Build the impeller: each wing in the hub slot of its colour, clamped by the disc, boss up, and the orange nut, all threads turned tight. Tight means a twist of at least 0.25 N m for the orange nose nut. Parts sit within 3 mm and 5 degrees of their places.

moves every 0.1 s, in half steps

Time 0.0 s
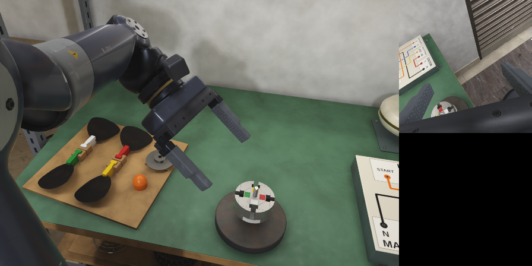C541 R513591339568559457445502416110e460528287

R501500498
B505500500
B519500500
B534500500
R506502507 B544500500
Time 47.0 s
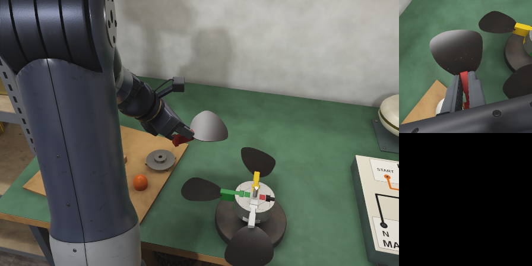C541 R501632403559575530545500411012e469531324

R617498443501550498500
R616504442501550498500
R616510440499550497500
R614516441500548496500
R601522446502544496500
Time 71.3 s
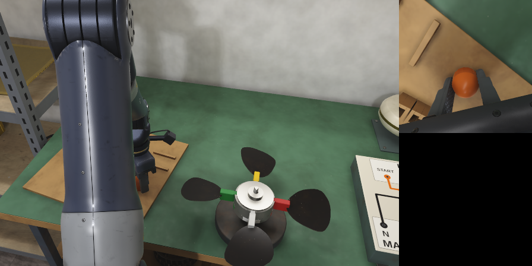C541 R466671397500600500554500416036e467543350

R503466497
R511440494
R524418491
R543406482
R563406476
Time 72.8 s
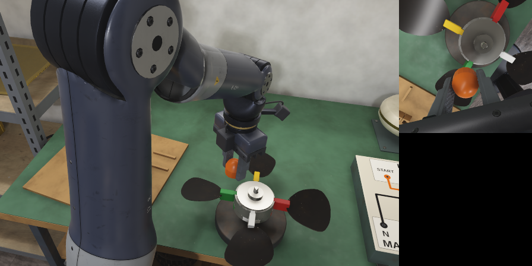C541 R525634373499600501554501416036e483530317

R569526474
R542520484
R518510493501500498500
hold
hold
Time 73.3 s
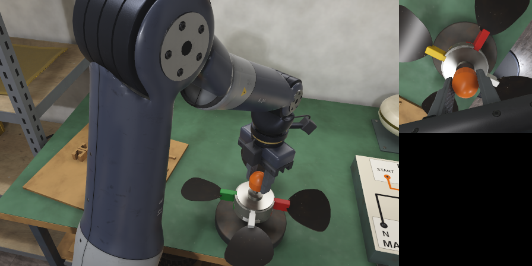C541 R535639369500600500554500416036e488532319

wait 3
R498500499
hold
hold
R500500500
hold
hold
R501502498
R501506498
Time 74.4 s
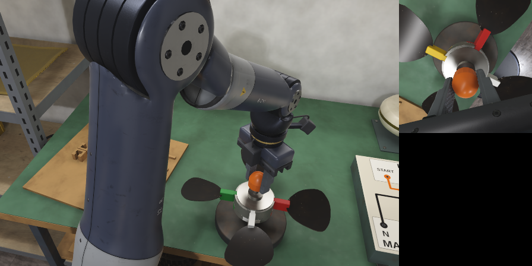C541 R535639370500600500554500416036e488532320

R501506498
R500506500
R500508500
R499508497
R499508497
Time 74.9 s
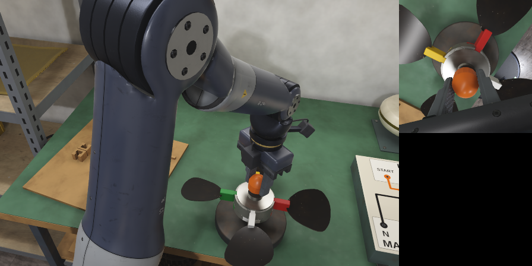C541 R535641370500600500554500416036e489532321

R501508498
R500508500
R500508500
hold
hold
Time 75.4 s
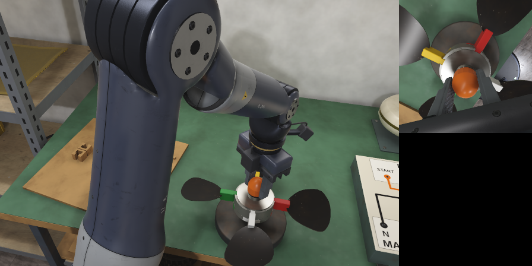C541 R535643370500600500554500416036e490533322

R500502500500550500508
R500502500500600500500
R500502500499618497500
R500502500499618497500
R500502500499618497500
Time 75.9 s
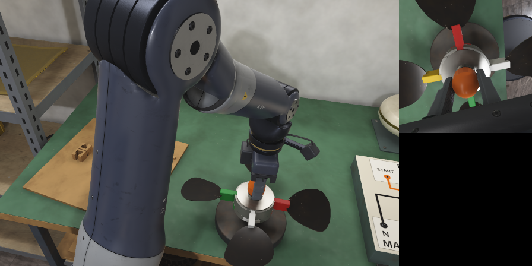C541 R535643370500600500478500402037e490533321

R500502500498620499500
R500502500498620499500
R500502500498620499500
R500502500499620497500
R500502500499620497500
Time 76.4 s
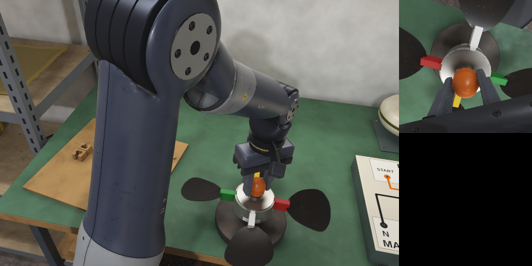C541 R535643369500600500403500477037e490533321

R500502500499622497500
R500502500499620497500
R500502500499620497500
R500502500499620497500
R500502500499620497500
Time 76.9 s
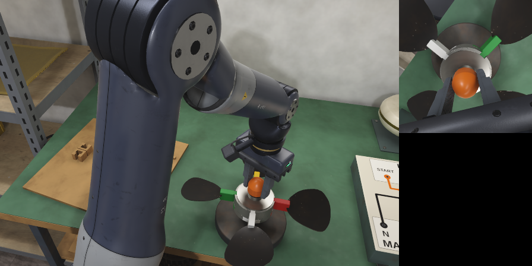C541 R535643369500600500437500577037e490533322

R500500500499620497500
R501500498499620497500
R501500498499620497500
R501500498498618499500
R501500498498618499500
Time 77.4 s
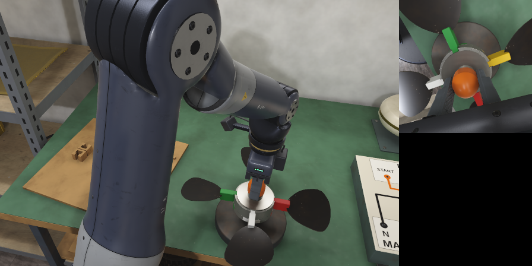C541 R535643370500600500541500591037e490533322

R501500498498620499500
R501500498498618499500
R501500498498618499500
R501500498498618499500
R501500498496620498500
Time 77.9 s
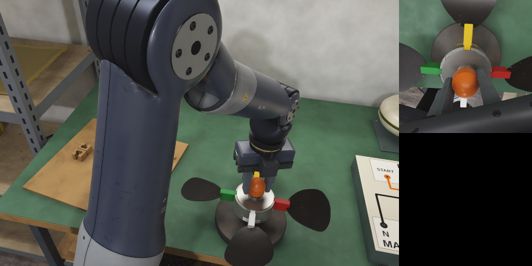C541 R535643370499600500599500514037e490533322

R501500498498610499500
R500500500499570497500
R500500500499526497500
hold
hold
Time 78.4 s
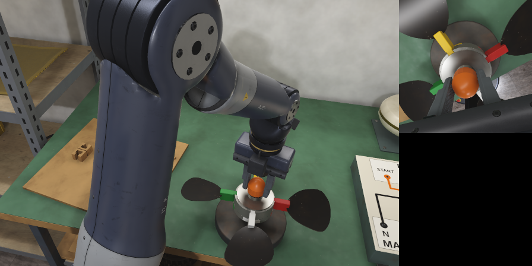C541 R535644370500600500587500451037e490533322

R501500498500500500510
hold
hold
hold
R500500500500492500500
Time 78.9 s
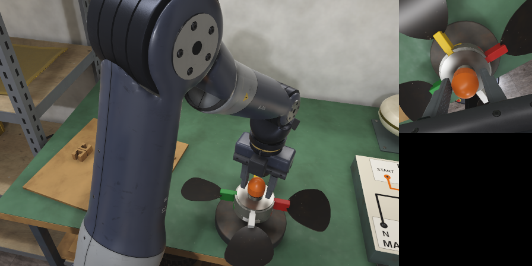C541 R535644370499600500587501451047e490533322

R500500500500450500500
R498500499502406501500
R499500497502384501500
R501498498501382503500
R501498498501380503500
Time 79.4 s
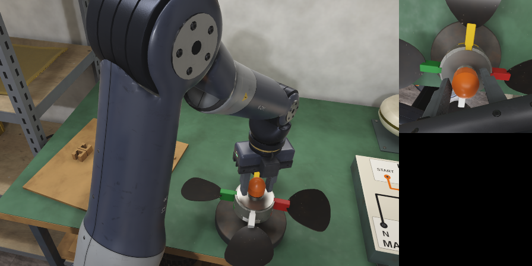C541 R535644370500600500595500530047e490533322

R501500498502382501500
R501500498502382501500
R500498500501380503500
R500498500501380503500
R498500499502380501500
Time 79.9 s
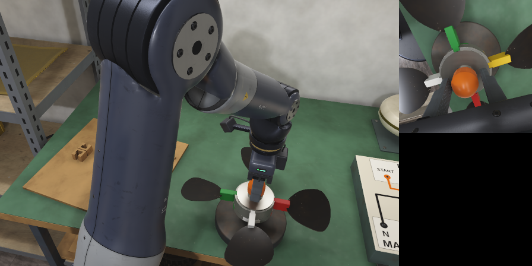C541 R535644370500600500514500599047e490533322

R499500497502382501500
R501500498499382502500
R500500500499382502500
R500500500502380501500
R501498498502380501500
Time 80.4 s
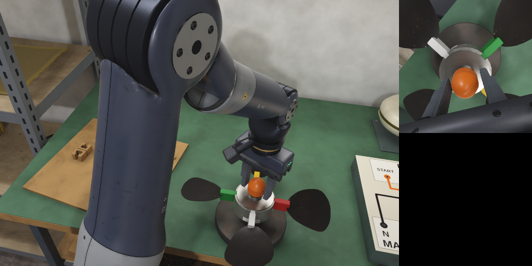C541 R535644370500600500417500556047e490533322

R501498498501380503500
R500500500501382503500
R500500500502380501500
R499500497502380501500
R499498497501382503500
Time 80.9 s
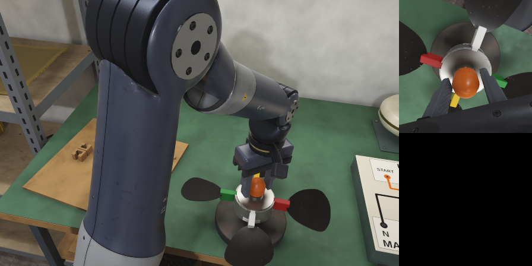C541 R535644370500600500413500450047e490533322

R500498500501380503500
R500500500502388501487
R501500498500430500500
R501498498500474500500
hold
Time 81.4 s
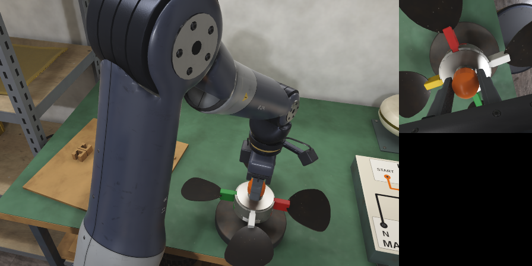C541 R535644370500600500472500404037e490533322

R500498500500508500500
R500500500500550500500
R500500500499596497500
R500500500499616497500
R500500500499620497500
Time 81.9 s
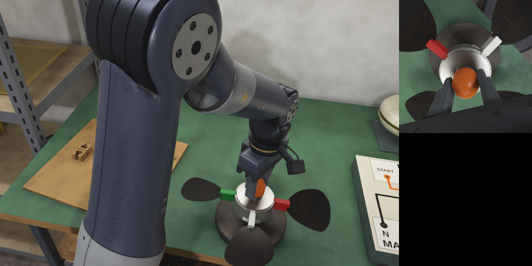C541 R535644369500600500423500436037e490533322

R500500500499618497500
R500500500499620497500
R500500500499620497500
R500500500499620497500
R500500500499620497500
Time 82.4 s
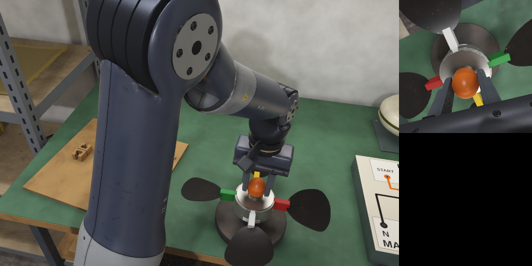C541 R535644369500600500409500541037e490533322

R500498500499618497500
R501498498499618497500
R501498498497620497500
R501498498497620497500
R501500498497618497500
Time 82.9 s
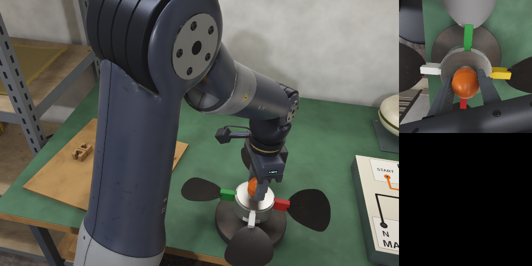C541 R535644370500600500496500600037e490533322

R501500498496620498500
R501500498496620498500
R501500498496620498500
R501500498498618499500
R501500498498620499500
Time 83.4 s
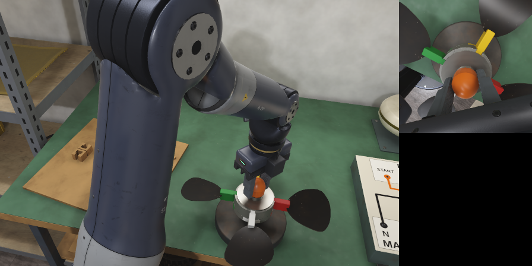C541 R535644370500600500588500547037e490533322

R501500498498622499500
R501498498498618499500
R501498498498610499500
R501498498498572499500
hold
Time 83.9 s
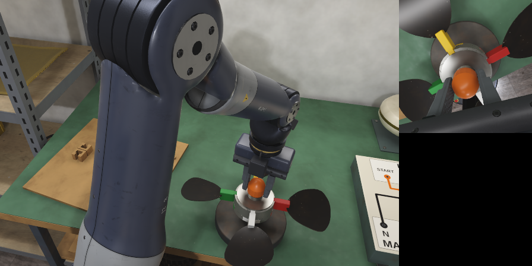C541 R535644370499600501588501453037e490533322

R501498498498504499500
hold
hold
R501498498498500499510
hold
hold
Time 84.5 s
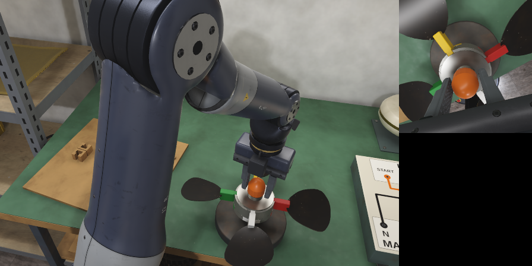C541 R535644370500600500587500451047e491533322

R498500499
R498500499500492500500
R498500499502450501500
R501500498502404501500
R501500498502384501500
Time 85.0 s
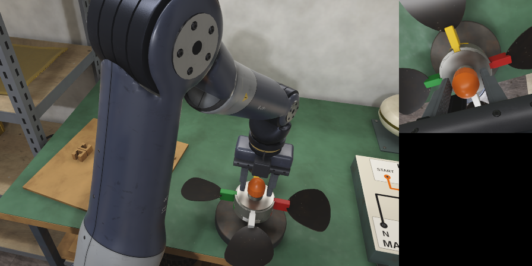C541 R535644370500600500599500486047e490533322

R501500498501382503500
R500498500501382503500
R500498500501380503500
R499500497502380501500
R499500497502380501500
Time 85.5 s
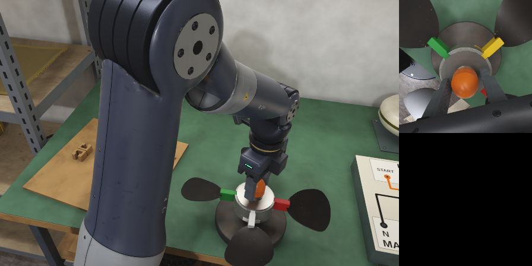C541 R535644370500600500555500583047e490533322

R501498498502382501500
R500498500501380503500
R500500500499380502500
R500500500500380500500
R501500498502380501500
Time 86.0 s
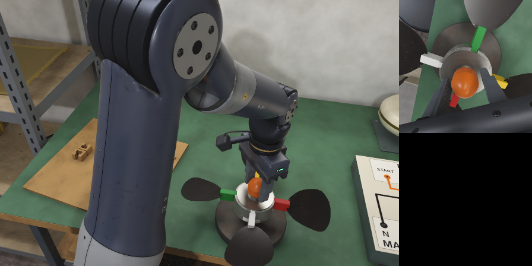C541 R535644370501600500450501587047e490533322

R501500498501380503500
R501500498501382503500
R500498500501380503500
R498498499502380501500
R498500499502380501500
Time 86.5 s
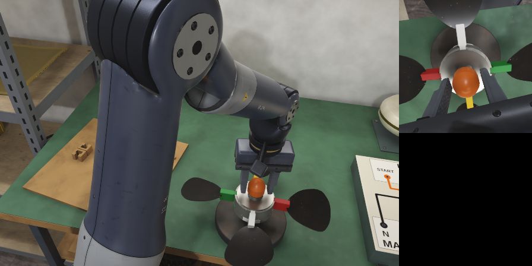C541 R535644370500600500400500492047e490533322

R501500498502380501500
R501498498501382503500
R500498500499380502500
R500500500500388500487
R500500500502430501500
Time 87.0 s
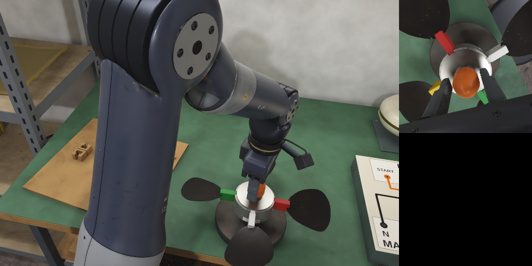C541 R535644370500600500462500408042e490533322

hold
hold
R501498498500508500500
R501500498501550498500
R501500498499594497500
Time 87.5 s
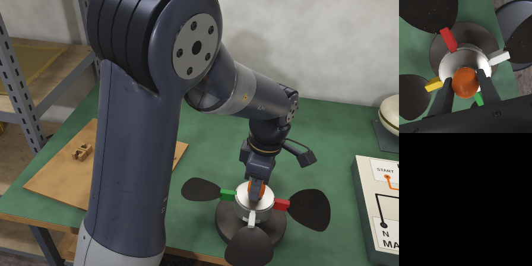C541 R535644370500600500458500409037e490533322

R501500498499616497500
R501500498499620497500
R501500498498620499500
R501500498499620497500
R501500498499620497500
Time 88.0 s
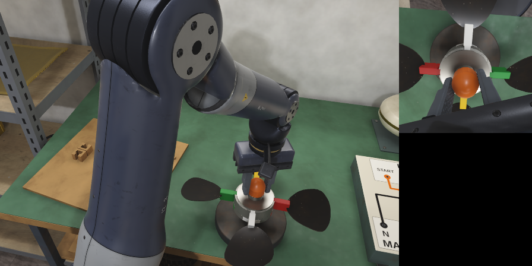C541 R535644370500600500400500496037e490533322

R501500498499622497500
R501498498499622497500
R501498498498620499500
R501500498496618498500
R501500498497618497500
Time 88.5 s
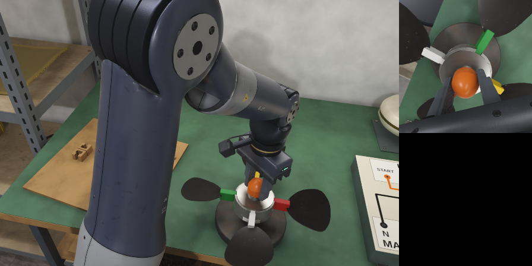C541 R535644370500600500454500589037e491533322

R501498498497620497500
R501498498496620498500
R500498500498620499500
R500498500498620499500
R500498500496618498500
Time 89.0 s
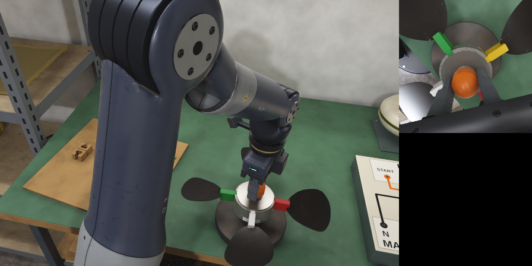C541 R535644370500600500560500580037e491533322

R500498500496620498500
R500498500498620499500
R500498500499620497500
R500498500499620497500
R500500500499610497500
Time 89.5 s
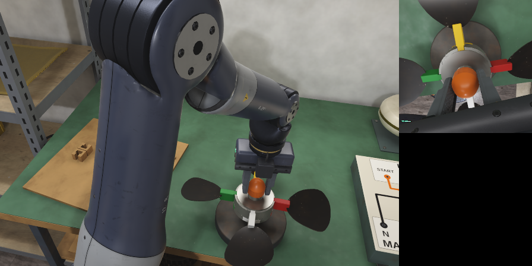C541 R535644369499600500598501481037e491533322

R500498500499572497500
hold
R500498500500504500500
hold
hold
R500498500500500500510
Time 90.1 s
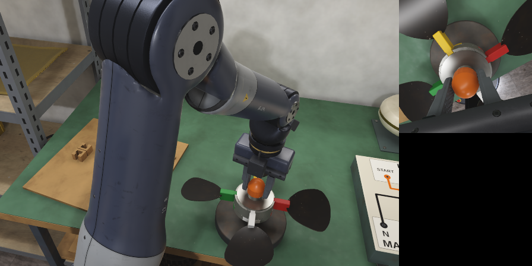C541 R535644369499600500587501451037e491533322

hold
hold
hold
R501500498500490500500
R501500498500450500500
